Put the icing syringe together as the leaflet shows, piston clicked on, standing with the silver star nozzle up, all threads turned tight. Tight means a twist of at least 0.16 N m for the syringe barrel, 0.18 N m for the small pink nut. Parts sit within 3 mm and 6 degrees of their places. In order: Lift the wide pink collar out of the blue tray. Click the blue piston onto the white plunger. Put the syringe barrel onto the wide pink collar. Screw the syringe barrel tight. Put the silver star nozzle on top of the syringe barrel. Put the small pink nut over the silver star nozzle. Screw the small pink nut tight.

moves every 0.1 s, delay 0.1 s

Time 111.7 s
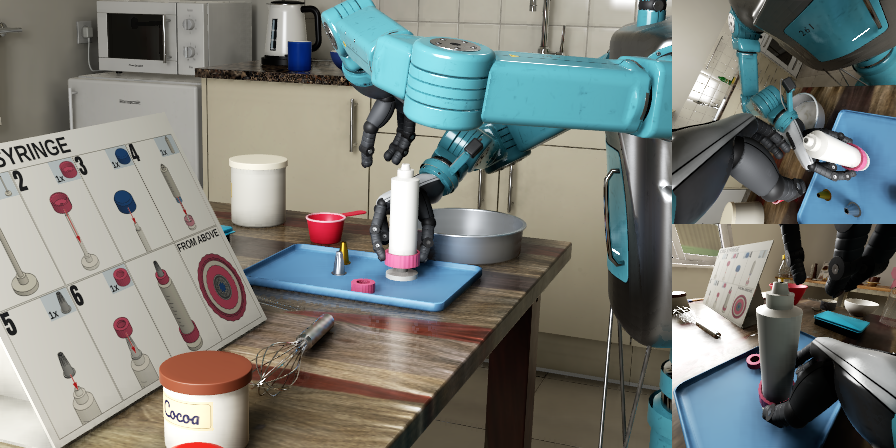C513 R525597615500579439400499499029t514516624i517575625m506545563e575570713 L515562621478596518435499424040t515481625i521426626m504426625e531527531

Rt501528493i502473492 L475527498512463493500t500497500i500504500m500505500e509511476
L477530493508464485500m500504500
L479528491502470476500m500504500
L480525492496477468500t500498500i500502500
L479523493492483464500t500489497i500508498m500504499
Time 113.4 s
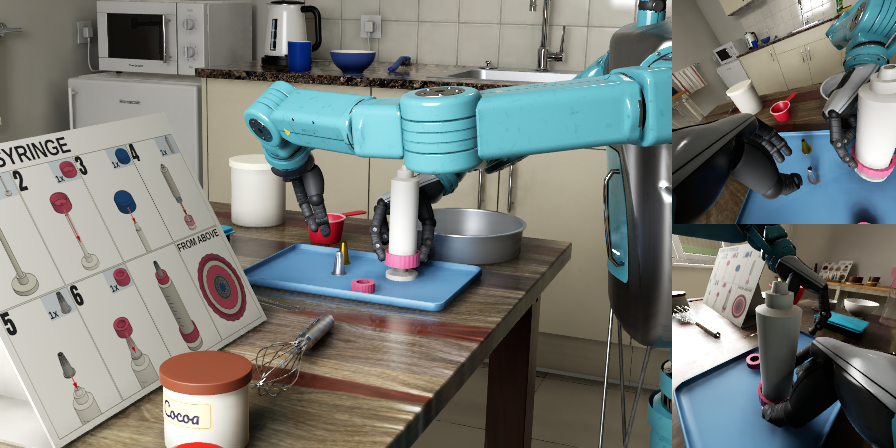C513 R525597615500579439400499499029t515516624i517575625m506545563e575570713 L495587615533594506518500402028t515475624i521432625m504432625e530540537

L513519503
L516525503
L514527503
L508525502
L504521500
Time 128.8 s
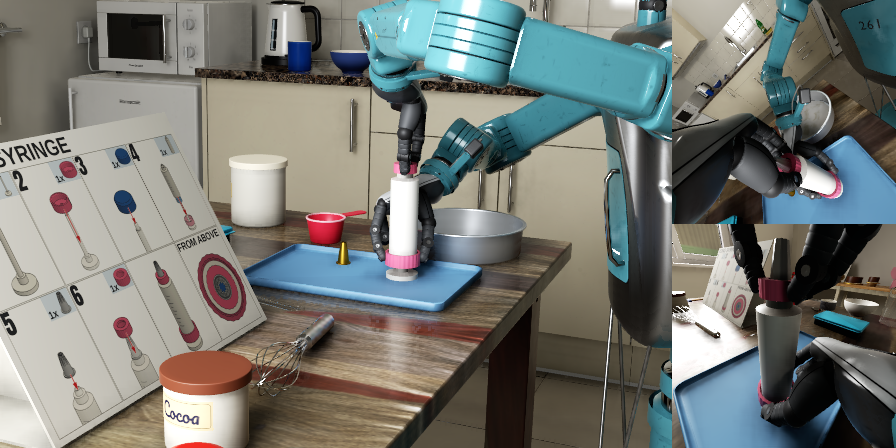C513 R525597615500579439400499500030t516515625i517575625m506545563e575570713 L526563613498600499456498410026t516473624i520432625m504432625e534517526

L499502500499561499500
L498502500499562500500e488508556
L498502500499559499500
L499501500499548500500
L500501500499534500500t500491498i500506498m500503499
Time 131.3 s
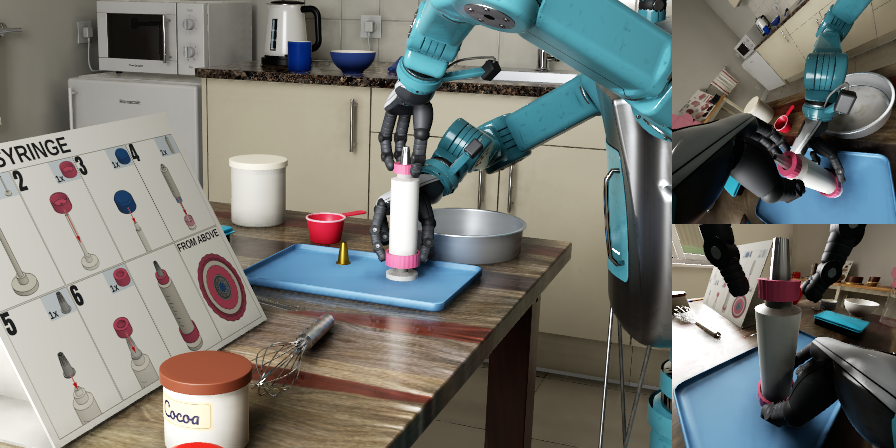C513 R525597615500579439400499499030t516515625i517575625m506545563e575570713 L526563613499600499544500410044t515483624i521424625m504423625e543498521

L500500501501454500500e489503521
L499500502501447500500
L499500502501442500500
L500500502500440501500e499480562
L500500501500438500500
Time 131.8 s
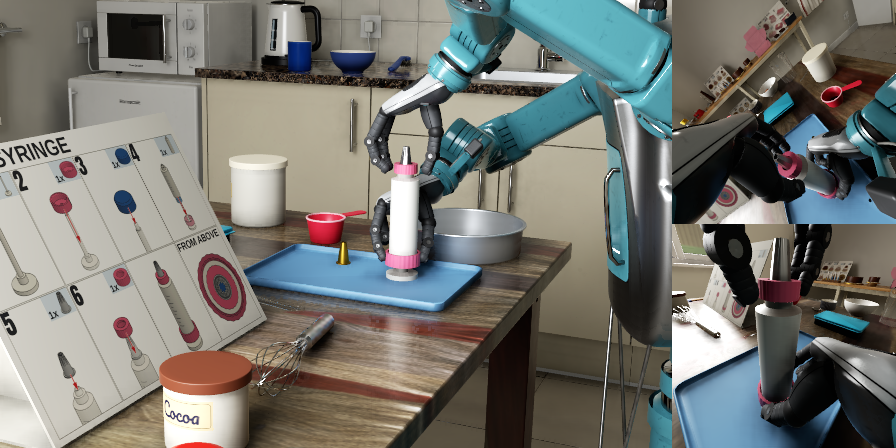C513 R525597615500579439400499499030t516515625i517575625m506545563e575570713 L526563614500600500599500489044t515483624i521424625m504423625e540492542

L500500501500438500500t501499500
L500500500500446500500t501494500i500506500m500505500e503499548
L500500500499458500500t500488500i500511500m500511500
L500500500499473500500t500490500i500510500m500511500
Lt500496499i500502499m500501500
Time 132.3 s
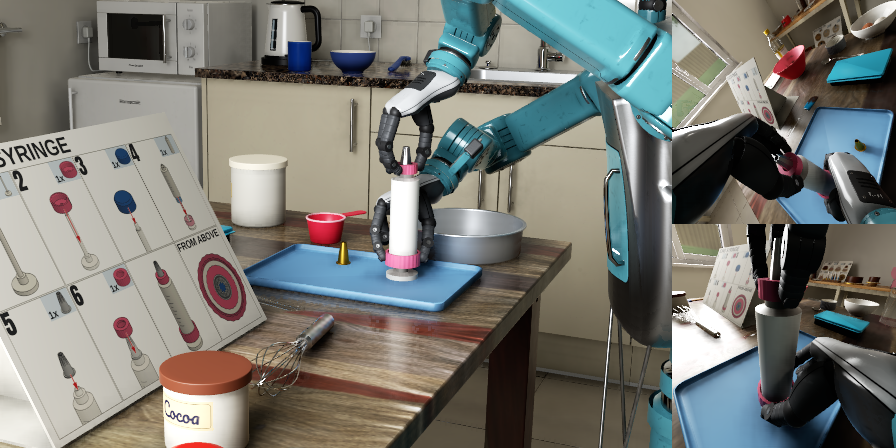C513 R525597615500579439400499499030t516515625i517575625m506545563e575570713 L525563614499600500574501567028t515475625i522431626m504432625e542491563

Lt501492498i499504499m500498500
L501501500t502488497i499507498m500500499
L500500500500500500500t502492498i499506499m500501499
L500500500500502500500t502491498i499509498m500503499
L500500500500513500500
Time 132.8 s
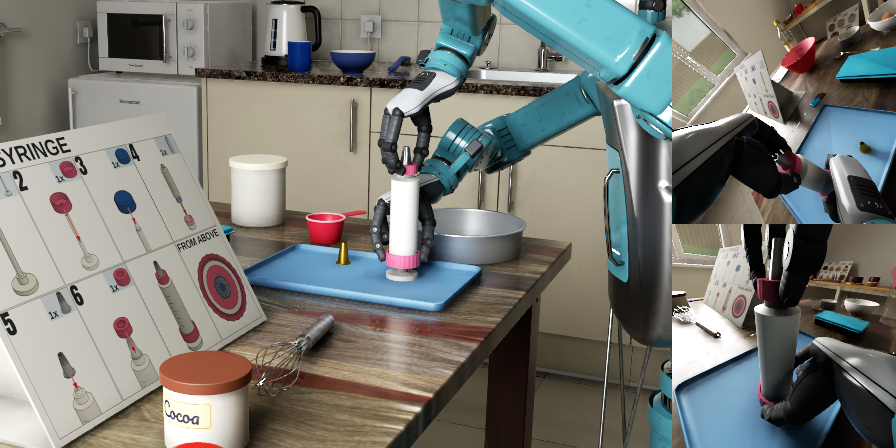C513 R525597615500579439400499499030t516515625i517575625m506545563e575570713 L526563614499600500573501568028t515473624i521430625m504431624e542491564

L500500500500527499500
L500500499500543499500e499496466
L500501499500555500500
L500500499500560500500t500489498i500509498
L500500499500561499500t500487497i500510498m500502500e499516438
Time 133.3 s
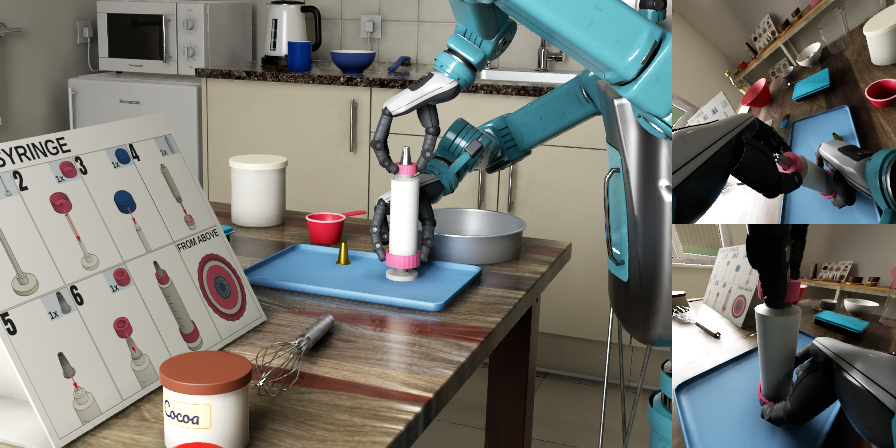C513 R525597615500579439400499499030t516515625i517575625m506545563e575570713 L526563614499600500600501497027t516473624i521431625m504432624e540491545

L500501499500560499500t500486496i500511497
L500501499500558500500m500503499e505520448
L499500499500552500500i499512497m500504499e507514460
L498500499500546500500
L498500500500543499500
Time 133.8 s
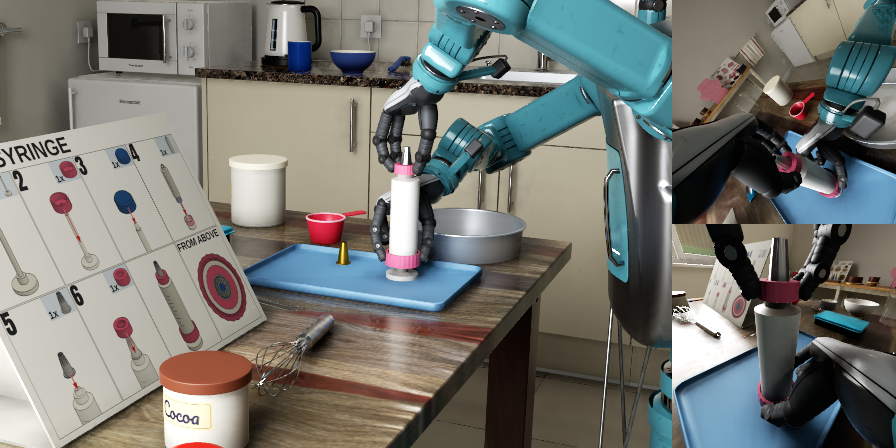C513 R525597615500579439400499499030t516515625i517575625m506545563e575570713 L526563613499600499560500420026t516473624i521431625m504432625e542498524

L498500500500542499500e491532490
L498500500500542499500e485548496
L498500500500545500500e482555505
L498500499500550500500t499486496
L499501500499556500500
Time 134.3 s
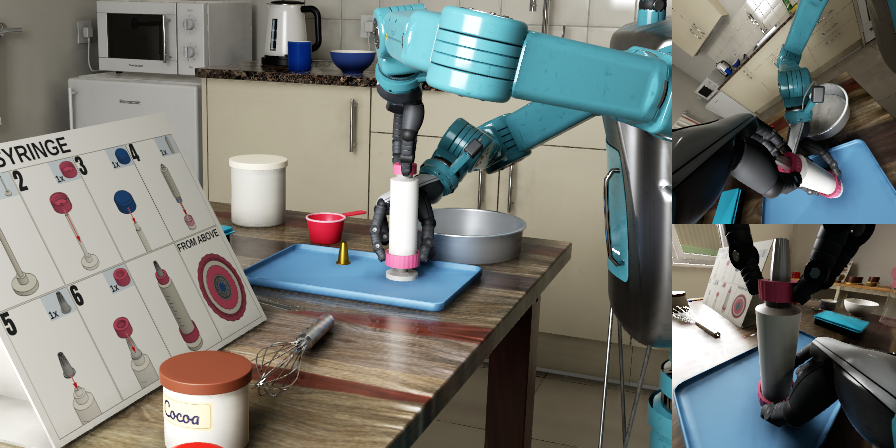C513 R525597615500579439400499500030t516515625i517575625m506545563e575570713 L525563613499600499487499401026t516473624i521431625m504432625e537517520

L499500501499560500500
L499500502499562500500
L499501502499562500500e490499557
L500500501499559500500
L500500501499549501500e498491547
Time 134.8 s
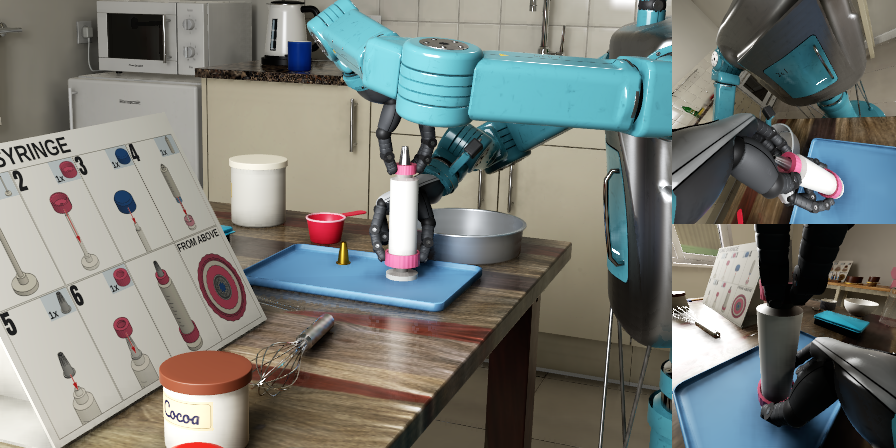C513 R525597615500579439400499500030t516515625i517575625m506545563e575570713 L525563614500600501404500472026t515473624i521431625m504432625e529526547

L500500501498535501500t500490498i500508498m500502499e502487532
L499500500498519502500t500497500i500502500m500501500
Lt500501500i500499500m500499500
Lt500501500i500498500m500498500
Lt500501500i500498500m500498500
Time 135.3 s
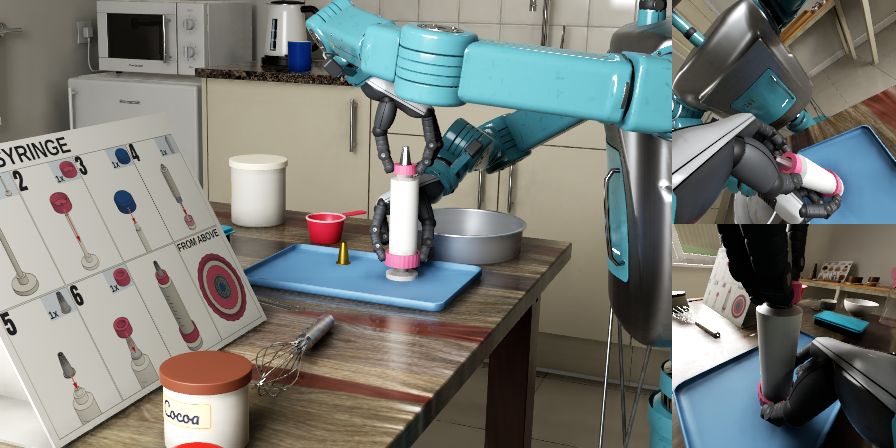C513 R525597615500579439400499500030t516515625i517575625m506545563e575570713 L525563614499600500400499505030t515475624i521429625m504431625e529523556

Lt500502500i500498500m500497500
L500500500500497500500t500507500i500494500m500494500
L500500500500487500500t500507500i500494500m500494500
L500500500500473500500i500497500e500498475
L500500499500457500500t500503500
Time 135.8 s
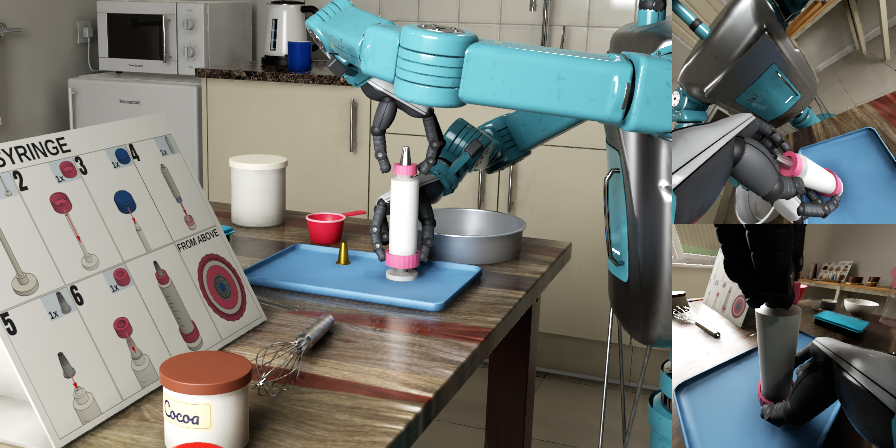C513 R525597615500579439400499499030t516515625i517575625m506545563e575570713 L525563614499600500400499492042t515481624i521423625m503425625e529523554

L500500498500445500500e505496447
L500500498501439500500m501499500
L500500499501439500500e515489445
L500500500502440500500
L501499500502442501500e520471464
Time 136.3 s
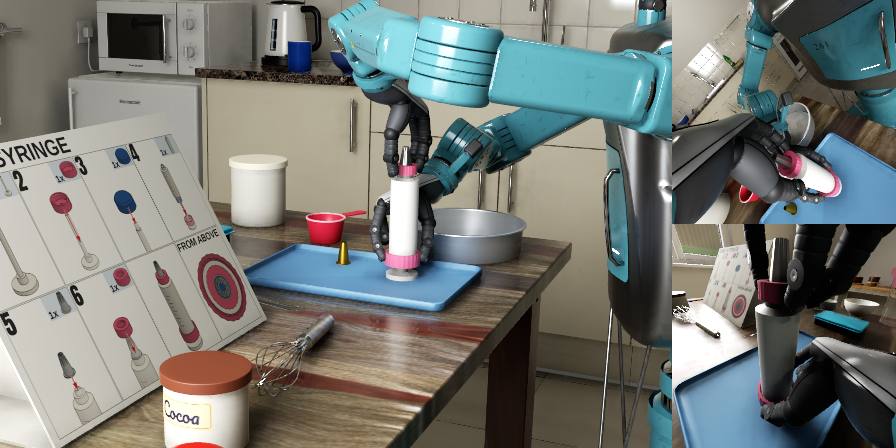C513 R525597615500579439400499499030t516515625i517575625m506545563e576570713 L525564613499600498461498408045t515483624i521423625m504423625e534518525

L501500500502448500500e520463475
L501499500502455500500
L501500500501458500500
L501500500501459500500
L501500501501459500500e502485510
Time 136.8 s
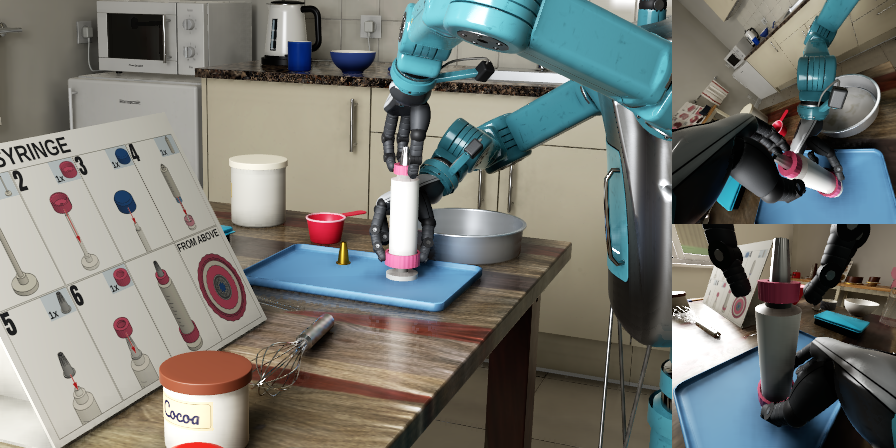C513 R525597615500579439400499499030t516515625i517575625m506545563e575570713 L525564613499600499541499409045t515483624i521423625m504423625e542501520

L500500500500458500500e492503515
L500500501500451500500e487503528
L500500501501443500500
L500499502501439501500
L500500501500438501500e497482562
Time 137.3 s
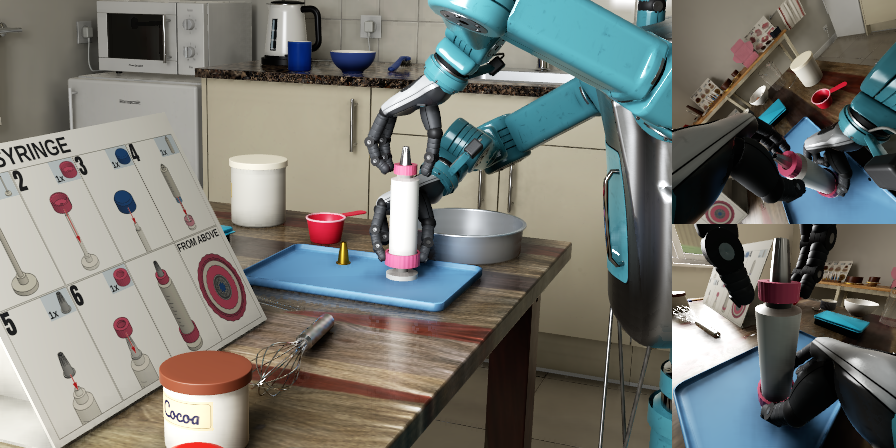C513 R525597615500579439400499499030t516515625i517575625m506545563e575571713 L526564613500600500597500476045t515483624i521423625m504423625e538498537

L499500501500438501500e502485564
L500500501500440500500t500497500i500503500m500502500e506488558
L500500501499450500500t500491500i500509500m500508500
L500500501499463500500t500489500i500511500m500511500
L501501500500480500500t500498500i500502500m499500500
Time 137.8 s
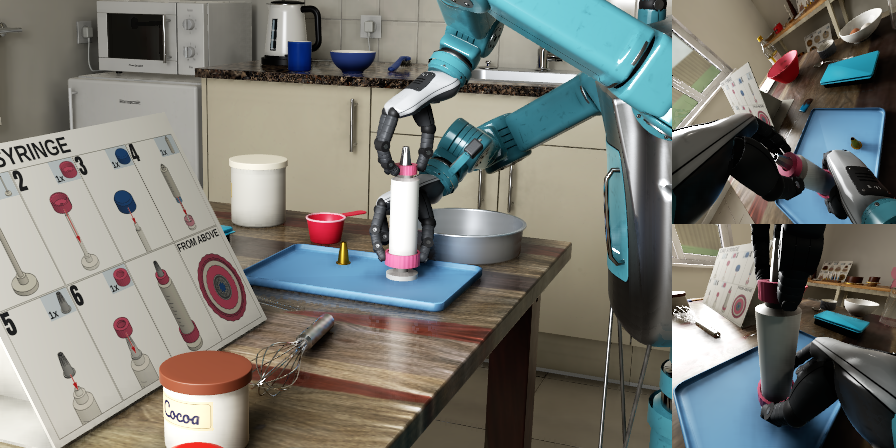C513 R525597615500579439400499499030t516515625i517575625m506545563e575570713 L525563614499600500577501564031t515476624i521431626m505430625e539494562

L500501500500493500500t501494499i500504499m500500499
Lt502489497i499507498m500501499
L500500500t501486496i499509497m500504499
Lt501490498i500508498
L500500500500507500500t500492499m500503500
